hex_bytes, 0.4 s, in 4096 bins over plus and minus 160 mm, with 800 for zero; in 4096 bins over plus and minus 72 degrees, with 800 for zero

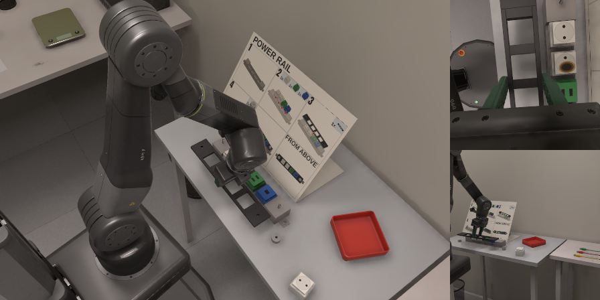R 12 924 611, -19 94 29, 83 -1 56, 53. Camera 1005, 0 80 61, 100 0 0

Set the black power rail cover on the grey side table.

7187BDA6F7FA8008039AC
